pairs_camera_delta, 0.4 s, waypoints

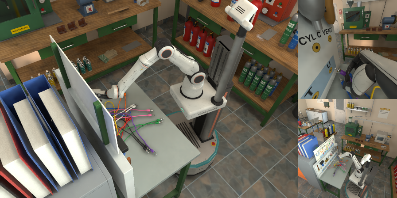R -422 54 1706, -53 75 41, -53 -66 53, 0, tips 23 55 156, 26 75 157, 9 64 89, -15 62 79, -31 59 72. Base. Camera 1409, 1 -64 -77

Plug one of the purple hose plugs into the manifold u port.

position x=-7 y=+10 z=+9 rotation rx=+6.5 ry=+5.7 rz=+5.7 thumb thumb_x=+2 thumb_y=+9 thumb_z=-5 index index_x=+1 index_y=-8 index_z=-4 middle middle_x=+0 middle_y=+0 middle_z=+0 ring ring_x=+0 ring_y=+0 ring_z=-1 little little_x=+1 little_y=+0 little_z=+0 | base forward=+0 left=+0 turn_left=+0.0
